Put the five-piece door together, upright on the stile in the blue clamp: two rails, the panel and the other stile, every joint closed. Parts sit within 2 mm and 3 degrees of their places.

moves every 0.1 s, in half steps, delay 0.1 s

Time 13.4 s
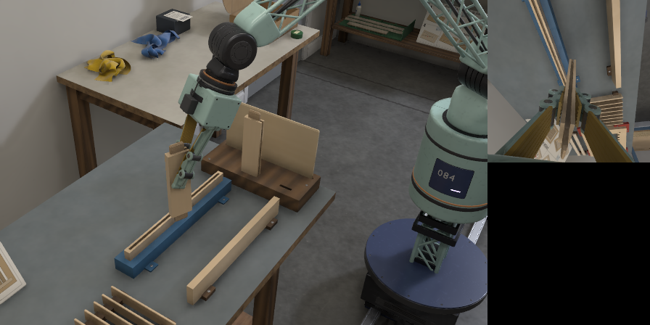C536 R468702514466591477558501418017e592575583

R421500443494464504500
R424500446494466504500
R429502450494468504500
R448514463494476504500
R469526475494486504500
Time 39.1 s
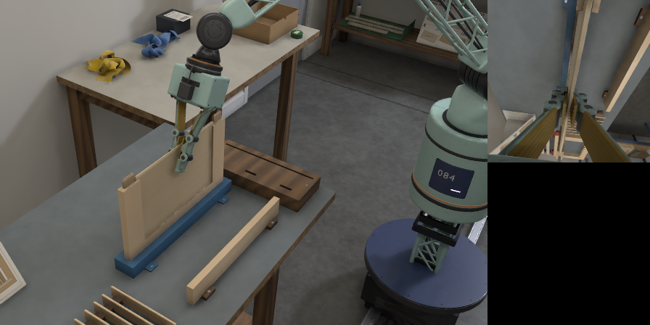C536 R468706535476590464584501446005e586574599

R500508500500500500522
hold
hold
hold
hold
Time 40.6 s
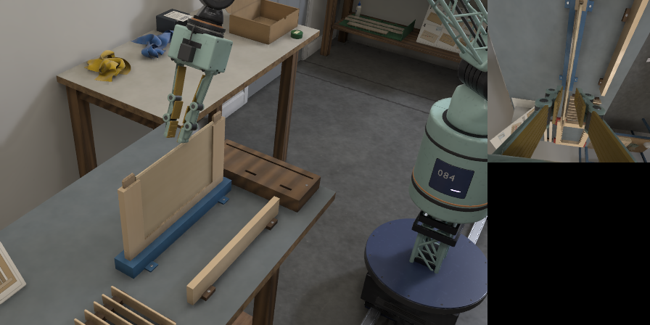C536 R469680534476590464584501445028e594565602

R561574457498500499500
R562580461
R562578461
R560578461498498499516
R562578461
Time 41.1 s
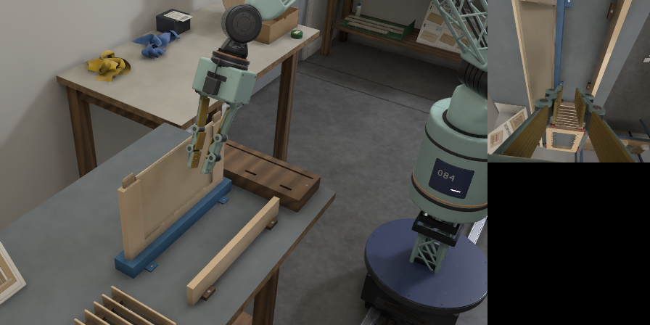C536 R485698523476590463584500446028e599563596

R561580463
R560580461500500500500
R559580462
R559576462498500499500
R553572467
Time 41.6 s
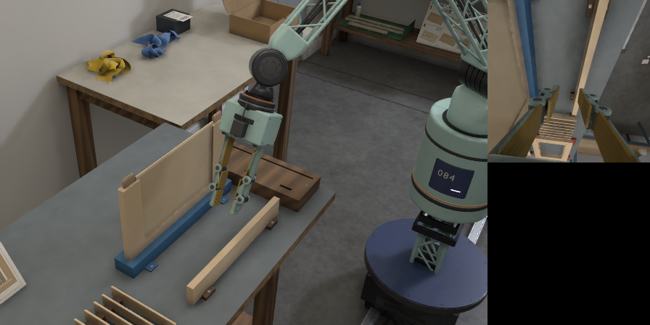C536 R501720513475589463584501446044e600566587

R536560477
R519546490
R506526496
hold
hold
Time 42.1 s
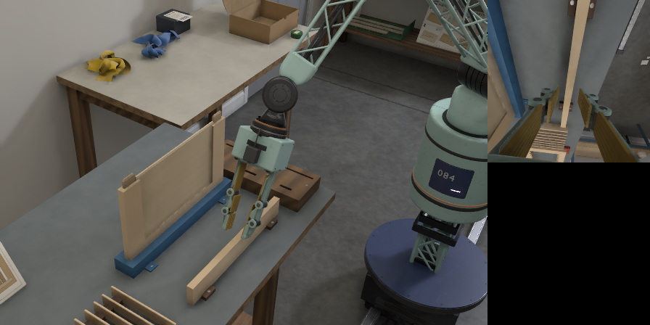C536 R508732508475589462584500445044e598570581

hold
R500520500
R500542500
R500560500
R500562500
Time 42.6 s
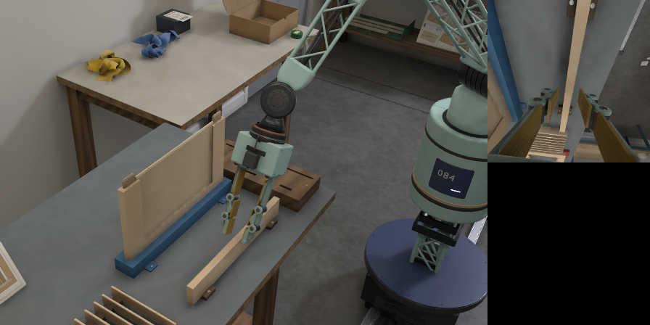C536 R508738508476589462584500446044e597572580

R500550500
R500536500
R499516502
hold
hold
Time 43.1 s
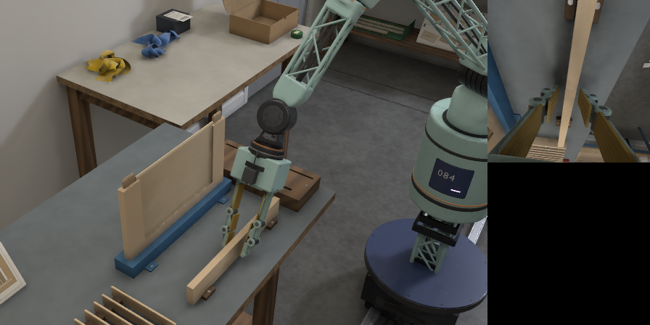C536 R508748509475589462584500446044e591579577

R501500498500500500460
R501502498500500500460
R500500500500500500460
R500500500500500500464
hold
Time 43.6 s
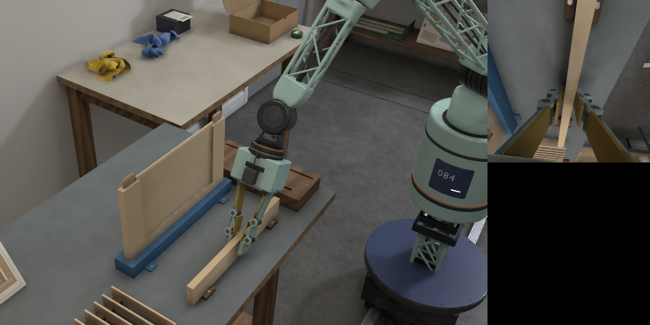C536 R508748509475589462584500446018e591579577

R500500500
hold
hold
R500492500
R500484500
R500470500
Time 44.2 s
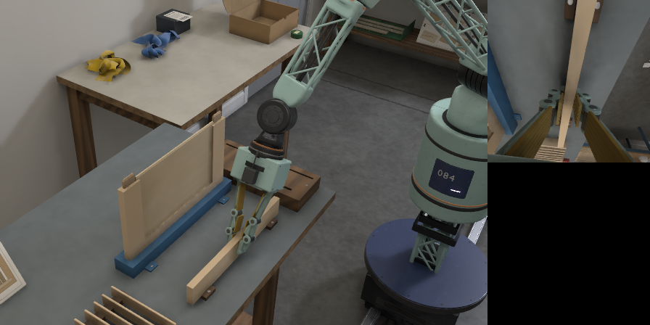C536 R508747509475589462584500446017e591579577

R500456500
R496432505
R488412508
R475404516
R462406526
